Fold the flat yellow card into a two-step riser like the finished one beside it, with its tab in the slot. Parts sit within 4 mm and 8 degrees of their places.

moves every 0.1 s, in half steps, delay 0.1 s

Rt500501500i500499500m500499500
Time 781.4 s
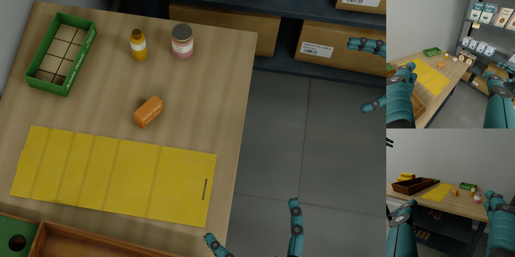C565 R592788415401508491490487599126t500425646i512574647m488574647e724798413 L528750321466529589591486539126t500575645i512426647m488426647e531779214

R476500499504496496500t500509500i500491500m500491500 L484526513494500498500
R440502498512488492500t500512500i500488500m500488500 L461564533484498493500
R422502497516484491500t500511500i500489500m500489500 L452584544478500493500
R426502497516484491500t500508499i500490499m500490499 L464582547476502495500
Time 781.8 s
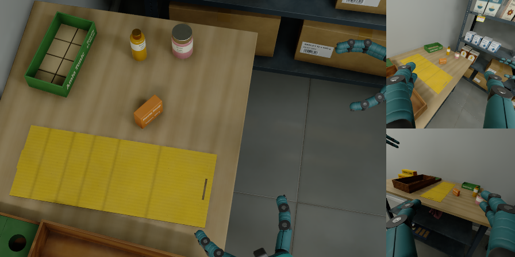C565 R584788415402512485483482597112t500435646i512564647m488564647e718792421 L523759326467537587590486541126t500575645i512426647m488426647e531777213

R434500496514486491500t500507500i500489500m500489500 L478574543476504497500e504408502
R444500496512488492500t500506500i500489500m500489500e434428546 L487560538480504499500e495424514
R454500498510490492500t500506500i500488500m500488500e445442532 L493550532484504501500e470494541
R456502500510492492500t500507500i500489500m500489500e449474524 L499548534484504501500e452536556
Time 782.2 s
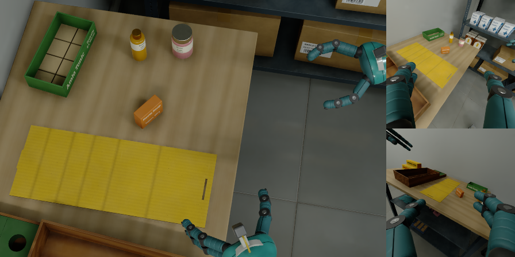C565 R571789414405520477472473592091t500443646i512551647m488551647e702778434 L519774335470551580591491540126t500575645i512426647m488426647e531763215

R454500500510492494500t500508500i500489500m500489500e447512522 L503552538482506501500
R446500498510490494500t500508500i500488500m500488500e433552524 L510558546476510505500
R436500496512486492500t500509500i500488500m500488500e413572523 L520568555472514507500
R426500495516484489500t500509500i500488500m500488500e397556522 L528576561466516513500
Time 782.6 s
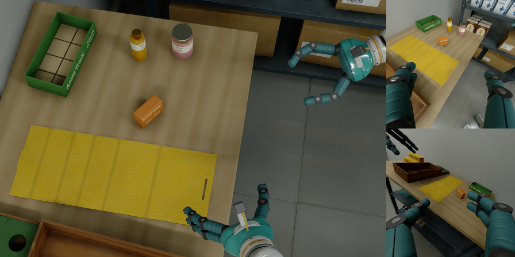C565 R560789414408527472464468588068t500452646i512538647m488538647e689780440 L521787344474563573594500534126t500575645i512426647m488426647e520771229

R418496495518484489500t500509500i500488500m500488500 L540578565459520521500
R414500495518484489500t500510500i500487500m500487500 L550584566455524528500
R412496495518482489500t500512500i500487500m500487500 L556578562453528538500e485498650
R412498495518482489500t500512500i500494500m500494500 L554572554450528546500e500482652
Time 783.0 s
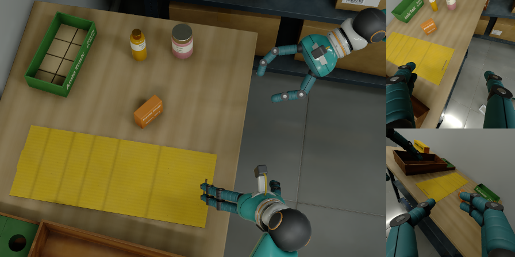C565 R541790413415539465450461577043t500463646i512523647m488523647e665789443 L531805358471578556596525514126t500575645i512426647m488426647e512779258

R412498493520482489500t500513500i500495500m500495500 L550564546450528552500
R412500495520482489500t500513500 L545554538452528558500e529466647
R412500495518484489500t500504499i500495499m500495499 L535542527456526562500e539428636
R432498496514488493500t500513495i500487496m500487496 L521524517468520551500e540424600
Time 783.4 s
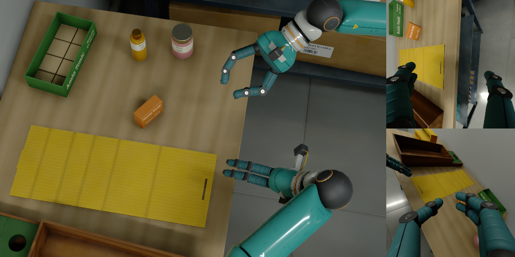C565 R522790411425552459436456563021t500479646i512517647m488517647e639787441 L541817367447577536576562479126t500575645i512426647m488426647e515774291

R468496497t500505499i500497499m500497499 L508508506485508523500e522460545
R494500500502500500500t500514496i500492497m500492497 Le504490508
Rt500498502i500506502m500506502 L500504498500500498500
hold
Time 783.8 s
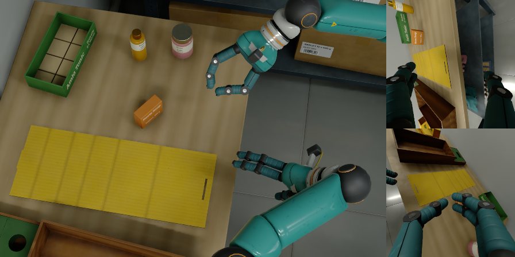C565 R516790411428556459432455558003t500489643i512509644m488509644e628785437 L543819368437571532563571468126t500575645i512426647m488426647e520764305

hold
hold
hold
B500497503
B500493508
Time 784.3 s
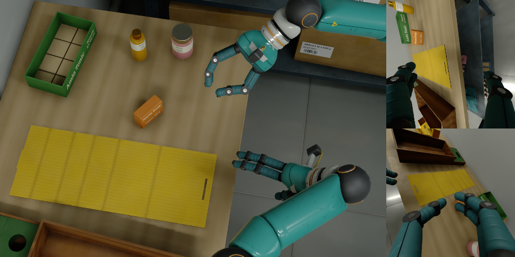C565 R516790411428556459433455558015t500483645i512515647m488515647e628785438 L543819369437571532563571468126t500575645i512426647m488426647e520764304

B500488513
B501483518
B501478524
B501474529
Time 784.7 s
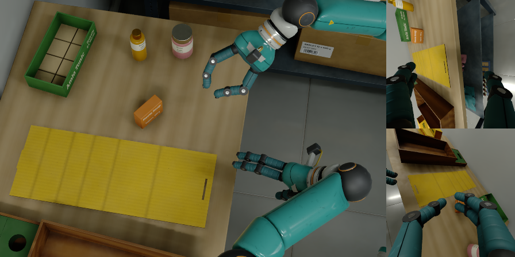C565 R515790410429556457430455556015t500483645i512515647m488515647e625785441 L543819369436571530564571470126t500575645i512426647m488426647e523764304

B502471532
B502468535
L500500500 B502466537
B502464539
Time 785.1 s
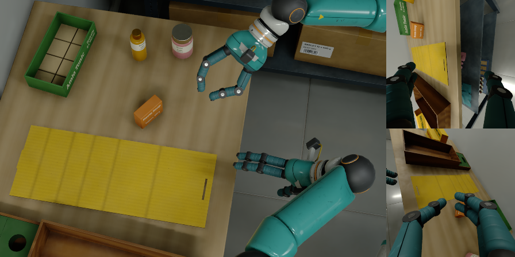C565 R511790408434556450425455549015t500483645i512515647m488515647e619785449 L543819370433571524567571477126t500575645i512426647m488426647e530764303

B502463540
B502464540
B502464539
B502466538
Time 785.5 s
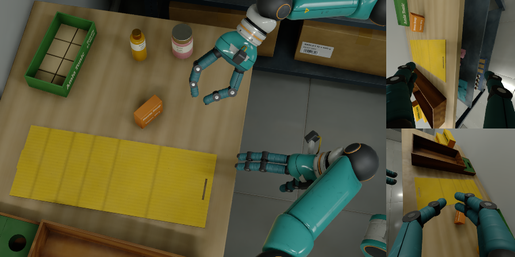C565 R508790405440555442420455540015t500483645i512515647m488515647e609785459 L545819371431571515569571485126t500575645i512426647m488426647e539764303

B502468536
B502470533
B501473529
B501477525
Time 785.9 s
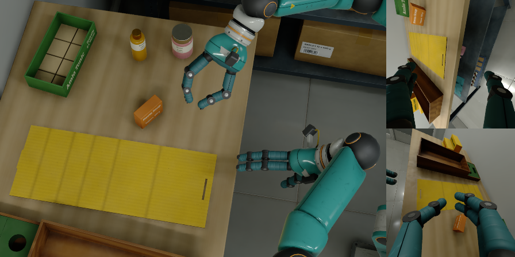C565 R505790402447555436416455530015t500483645i512515647m488515647e600785467 L545819372430571508570571493126t500575645i512426647m488426647e547764304

B501482520
B500487515
B500492509
hold
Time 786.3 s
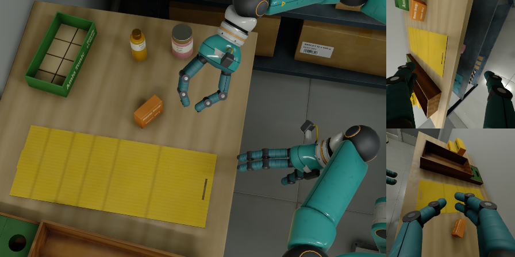C565 R503790401451555433414455525015t500483645i512515647m488515647e594785471 L545819373429571503571571497126t500575645i512426647m488426647e551764305

hold
hold
hold
hold
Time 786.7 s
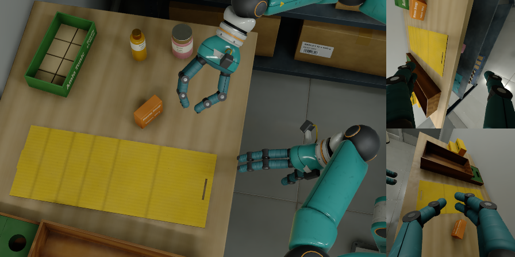C565 R503790400451556433414455525015t500483645i512515647m488515647e593785472 L545819373429571503571571498126t500575645i512426647m488426647e552764305

R486518505 L466532513e500492504
R470534511 L429564521e500506506
R464544513 L413578525e500530508
R466538513 L421572523
